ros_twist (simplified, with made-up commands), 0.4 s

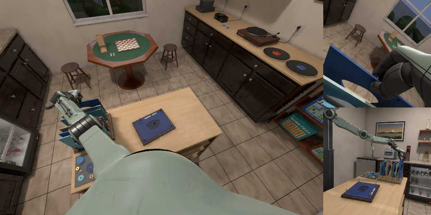R 751 519 258, 14 3 -99, 97 22 14, 0, tips 20 45 148, 30 64 149, 7 63 150, -14 50 69. Base. Camera 103 -10 972, 59 -9 -81, -15 -99 0

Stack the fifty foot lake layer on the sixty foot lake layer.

twist: {linear: {x: 0.006, y: -0.025, z: 0.050}, angular: {x: -0.02, y: 0.12, z: 0.00}}
gripper: {position: 0.000}
thumb: {thumb_x: 0.000, thumb_y: 0.000, thumb_z: 0.000}
index: {index_x: 0.000, index_y: 0.000, index_z: 0.000}
middle: {middle_x: 0.000, middle_y: 0.000, middle_z: 0.000}
ring: {ring_x: 0.000, ring_y: 0.002, ring_z: -0.004}
cmd_vel: {linear: {x: 0.000, y: 0.000}, angular: {z: 0.000}}
